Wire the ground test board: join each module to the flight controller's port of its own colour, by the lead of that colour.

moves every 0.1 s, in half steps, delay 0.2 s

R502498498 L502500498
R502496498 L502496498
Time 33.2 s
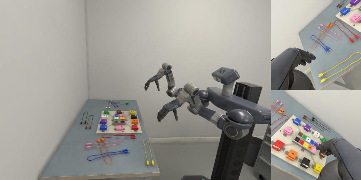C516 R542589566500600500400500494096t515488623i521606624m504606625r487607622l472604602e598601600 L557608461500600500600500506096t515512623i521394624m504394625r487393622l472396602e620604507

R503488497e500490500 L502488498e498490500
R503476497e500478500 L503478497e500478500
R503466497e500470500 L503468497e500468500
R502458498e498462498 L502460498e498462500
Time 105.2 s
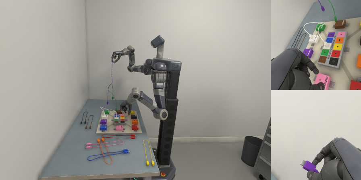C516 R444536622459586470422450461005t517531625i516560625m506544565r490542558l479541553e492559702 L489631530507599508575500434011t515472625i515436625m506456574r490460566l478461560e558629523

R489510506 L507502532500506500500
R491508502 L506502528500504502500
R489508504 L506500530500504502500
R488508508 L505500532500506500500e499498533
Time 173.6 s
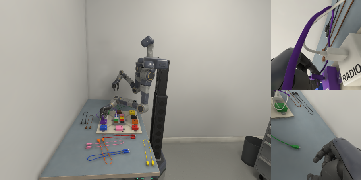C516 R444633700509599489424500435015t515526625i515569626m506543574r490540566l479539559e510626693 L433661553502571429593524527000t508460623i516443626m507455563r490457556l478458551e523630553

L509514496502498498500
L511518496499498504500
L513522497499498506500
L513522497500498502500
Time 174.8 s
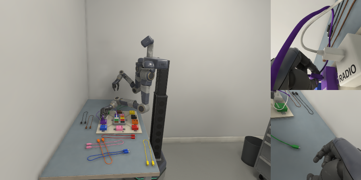C516 R444633700509599489424500435015t515526625i515569626m506543574r490540566l479539559e510626693 L434662553499570428591530528000t507457622i516441627m507455563r490457556l478458551e525631555

L514522493
hold
hold
hold
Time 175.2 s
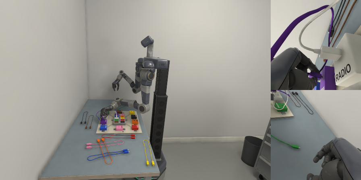C516 R444633700509599489424500435015t515526625i515569626m506543574r490540566l478539559e510626693 L434662553496569427590534528000t505453620i516439627m507455563r490457556l478458551e527631556

L507510495t513476488i508542478m500500501
L505504497t511491497i504527489m500502503r500502504l501501503
L505504497t510508503i501507497m499501506r500504505l501503505
L505504495503500497500t509514503i499499498m499501506r500502505l500502504
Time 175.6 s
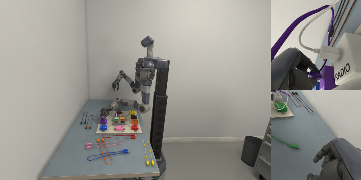C516 R444633700509599489424500435015t515526625i515569626m506543574r490540566l479539559e510626693 L434662553497569427590534528000t505453620i516438627m507455563r490457556l478458551e526631555

L505502495512502492500t510514503m500500505
L502492492521504488500t507510502m500500502r500501503l500500502
L498484489534508483500t506509502m500500502r500500502
L497480487544512479500t505507502m500500502r500500502
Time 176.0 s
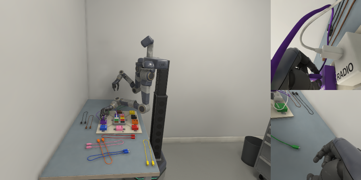C516 R444633700509599489424500435015t515526625i515569626m506543574r490540566l479539559e510626693 L434662553498570429590532529001t512463623i516439626m506456569r490460561l479461556e527631556

L496480489539510482500t501502500m500500502r500500502l500500502
L496486491527508488500t498497499m500500502r500500502
L499492496516504493500t497496499m500500502l500500502
Lt497497500
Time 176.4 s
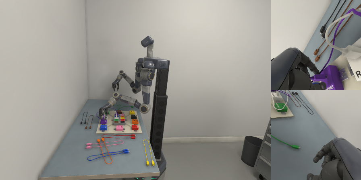C516 R444633700509599489424500435015t515526625i515569626m506543574r490540566l479539559e510626693 L434659552506588452596509528011t518473625i515438625m506456572r490460564l479461558e528631556

L502498498500500500500
L502500498
Lt500496500i500503500
Lt500494500i500504501
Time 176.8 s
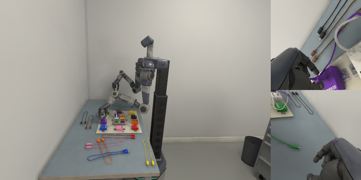C516 R444633700509599489424500435015t515526625i515569626m506543574r490540566l479539559e510626693 L433658551508591458596504527007t515469625i515438625m506456574r490460566l478461559e527631555

hold
Lt500500499i501505500
Lt501498499i501505499
Lt502485495i503516494m500500499r500499499l501500499
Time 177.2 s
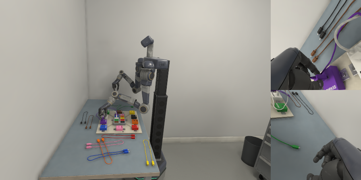C516 R444633700509599489424500435015t515526625i515569626m506543574r490540566l478539559e510626693 L433658551508590458596504527002t515465625i515441626m506456574r490460566l478461559e527631555

Lt503472489i505526487m500500497r500500497l501500497
Lt505464483i507534481
Lm500500497r500500497
Lt505465483m500500497r500500497l500500498
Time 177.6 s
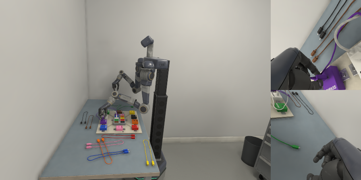C516 R444633700509599489424500435015t515526625i515569626m506543574r490540566l479539559e510626693 L433658551508590458596504527000t515464624i516444625m506456573r490460565l479461558e527631555

Lm500500497l500500498
Lm500500497r500500497l500499498
Lm500500497r500500497l501499498
hold
L504504499500498502500m500500497r500499498l500499498
L504508501499496504500
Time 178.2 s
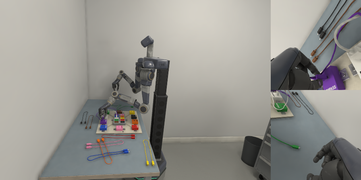C516 R444633700509599489424500435015t515526625i515569626m506543574r490540566l478539559e510626693 L433658551508590458596504527000t514463624i516444625m507456568r491460560l479460554e527631555

L506514501499494506500
L508520500498494508500m500499498r499499499l500499498
L508524500498494508500
L508526500499494506500
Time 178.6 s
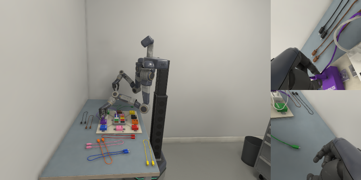C516 R444633700509599489424500435015t515526625i515569626m506543574r490540566l478539559e510626693 L433659552507590457596506528000t513463624i516444625m507456565r491459557l479459552e528631556

Lr500498499
L506518499
hold
hold
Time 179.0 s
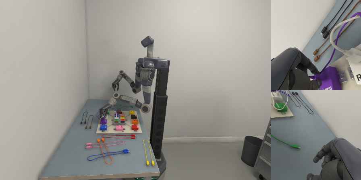C516 R444633700509599489424500435015t515526625i515569626m506543574r490540566l478539559e510626693 L434660552502590456594514532000t512462624i516443626m507455563r490458556l478458551e531631559

L503506497505506489500
L501496496507512479500
L501494496505510485500
L502494498
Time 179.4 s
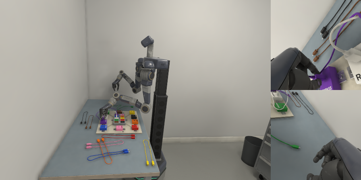C516 R444633700509599489424500435015t515526625i515569626m506543574r490540566l479539559e510626693 L434660552504590457595511531000t513462624i516443626m507455563r490457556l478458550e530631558

hold
Lt504467483
hold
hold
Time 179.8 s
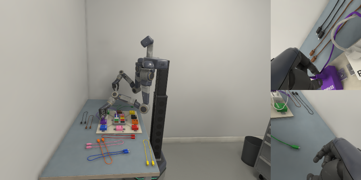C516 R444633700509599489424500435015t515526625i515569626m506543574r490540566l479539559e510626693 L434660552508591458596504527000t514462624i516443626m507455563r490457556l478458550e528631556

Lt501482493i503518492
Lt501500500i500500501
Lt500501500i500499500
Lt500503500i500498500
Lt500503500i500498499
Lt500508500i499494499m500500502r500501502l500501501
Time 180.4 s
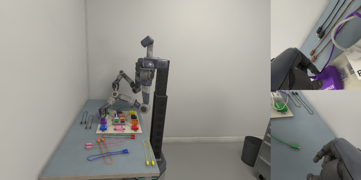C516 R444633700509599489424500435015t515526625i515569626m506543574r490540566l478539559e510626693 L434659552508591458596504527002t514464624i516440627m507455563r490457556l478458550e528631556

Lt501506500i499493499m500499504r500503503l501502505
Li500496499m500500505r500502506l500502504
Li500499500m500502508r500501504l501502504
Ll500501504
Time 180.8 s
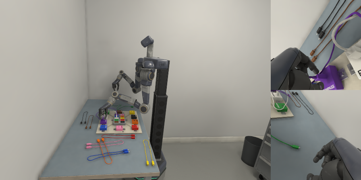C516 R444633700509599489424500435015t515526625i515569626m506543574r490540566l479539559e510626693 L434659552508591458596504527012t514471624i515434625m507455566r490459558l479460553e528631556

L502492502r500500502l500501504
L502480509m499500502r500500502l500500503
L503466515m499500502r500500502e477496476
L506454520r500500502
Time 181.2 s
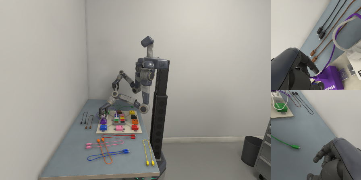C516 R444633700509599489424500435015t515526625i515569626m506543574r490540566l479539559e510626693 L434658552508591458596504527011t515471624i515434626m507457573r490459562l478461558e527631555

L512442511500504500500r500500502
L515432497502510500500r500500502
L526426475508522500500l500500501
L543424452515540499500
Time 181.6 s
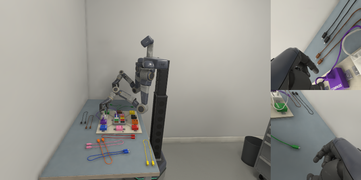C516 R444633700509599489424500435015t515526625i515569626m506543574r490540566l479539559e510626693 L435649556507591458597504525011t515471624i515434626m506457574r490460565l479461559e523630551

L555432436518550500500
L558446433518554500500
L556458433517556498500
L554466432515558495500
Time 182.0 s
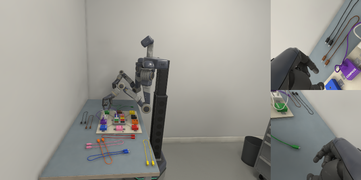C516 R444633700509599489424500435015t515526625i515569626m506543574r490540566l479539559e510626693 L444631545496595469600503494011t515471624i515434626m506457574r490459566l478461560e531631559

L554474432516560491500
L554480432517560489500e485480392
L554482432517560487500e497470383
L556484431516560485500e510456379
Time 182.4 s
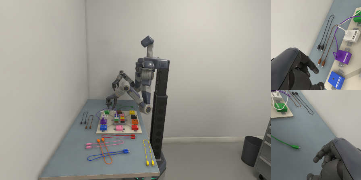C516 R444633700509599489424500435015t515526625i515569626m506543574r490540566l478539559e510626693 L455625531489598484588502452011t515471624i515434626m506457574r490459566l478461560e528630551

L554488432514560485500e532438374
L552492434512558482500e553418370
L554496434510558482500e558398378
L553498436508558481500e549382390
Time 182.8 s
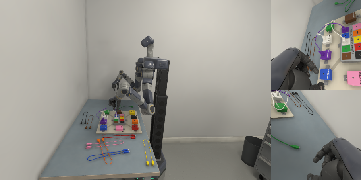C516 R444633700509599489424500435015t515526625i515569626m506543574r490540566l478539559e510626693 L466622518494600497562502422011t515471624i515434626m506457574r490459566l478461560e532621525

L553500438506558481500e533370405
L551500438504558480500e516362420
L550504439502556482500e500362436
L550506439498556481500e482368453
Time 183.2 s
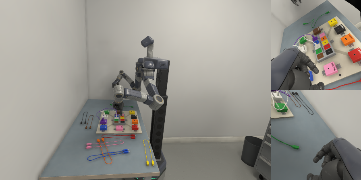C516 R444633700509599489424500435015t515526625i515569626m506543574r490540566l479539559e510626693 L480621502511599503517501401011t515471624i515434626m506457574r490459566l478461560e542595500

L552508440496558481500e470386469
L552510442496560483500e465410482
L552514442494558482500e464422488
Re499504504 L554520442489558483500e473446494
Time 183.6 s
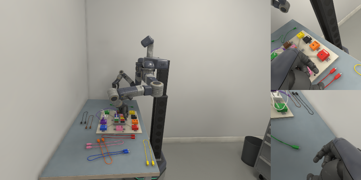C516 R444633700509599489424500435015t515526625i515569626m506543574r490540566l479539559e510626693 L491623488525597494474501404011t515471624i515434626m506457574r490459566l478461560e539567489

L555522445489558483500e488472499
L555524445489560485500
L557532445487560487500
L557538445484558490500
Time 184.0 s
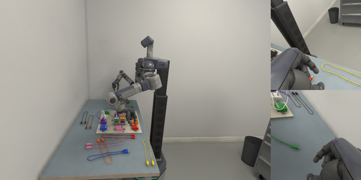C516 R444633700509599489424500435015t515526625i515569626m506543574r490540566l479539559e510626694 L503628473530592475435501424011t515471624i515434626m506457574r490459566l478461560e534555488

L557548445483558492500e522492503
L558560443481558492500
L555572447483554494500
L546586457486548499500
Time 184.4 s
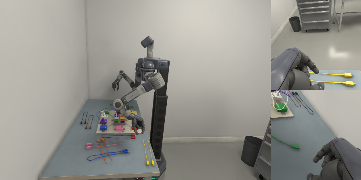C516 R444633700509599489424500435015t515526625i515569626m506543574r490540566l479539559e510627694 L515637459521585452408501460011t515471624i515434626m506457574r490459566l478461560e538553488

L536590469488536499500
L522582484492520500500
L507560495498508502500
L502528502500504502500
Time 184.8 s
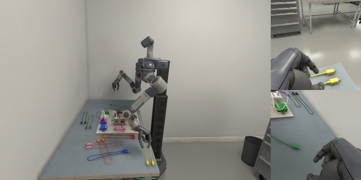C516 R444633700509599489424500435015t515526625i515569626m506543574r490540566l479539559e510627694 L524655450506579439400501491011t515471624i515434626m506457574r490459566l478461560e542559489

hold
hold
hold
hold
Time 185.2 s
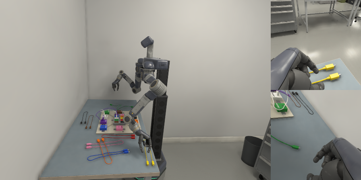C516 R444633700509599489424500435015t515526625i515569626m506543574r490540566l478539559e510627694 L525661449504579439400500494011t515471624i515434626m506457574r490459566l478461560e542564489

hold
L499500504
hold
hold
hold
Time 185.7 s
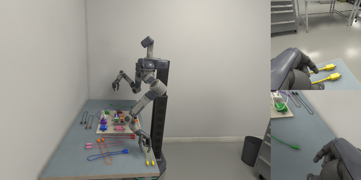C516 R444633700509599489424500435015t515526625i515569626m506543574r490540566l479539559e510627694 L524661450504579439400500494011t515471624i515434626m506457574r490459566l478461560e542565489

L505502485
L509508469
L513514462
L513520460
L512526464
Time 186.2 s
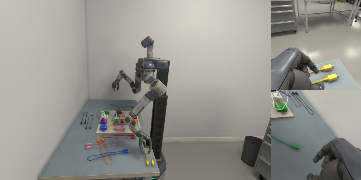C516 R444633700509599489424500435015t515526625i515569626m506543574r490540566l479539559e510627694 L525662446504579439400500494011t515471624i515434626m506457574r490459566l478461560e542565489

L508532473500502500500
L505530485
L503522495
L502510500
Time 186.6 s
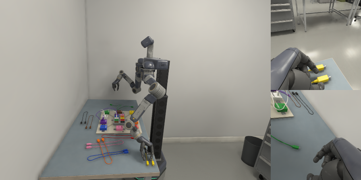C516 R444633700509599489424500435015t515526625i515569626m506543574r490540566l479539559e510627694 L527668438504579439400500494011t515471624i515434626m506457574r490459566l478461560e540571490

hold
hold
Lt499501500
Lt499497500i500504500
